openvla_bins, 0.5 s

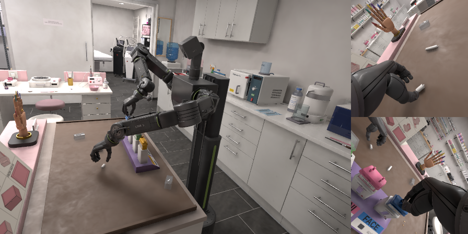R -274 -17 1202, -18 84 50, -89 8 -45, 7, tips 13 28 105, 17 47 106, 3 48 105, -10 41 102, -23 43 91. L -338 195 957, -10 93 35, 98 16 -15, 30, tips 13 -18 104, 18 -61 105, 3 -60 105, -11 -61 102, -23 -63 92. Base. Camera 1452, 10 -93 -35

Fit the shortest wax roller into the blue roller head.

127 130 131 108 129 118 0 128 128 128 128 128 128 128 128 128 128 128 128 128 128 128 128 128 128 128 128 128 95 128 128 128 128 128 128 128 128 128 128 128 128 128 128 128 128 128 128
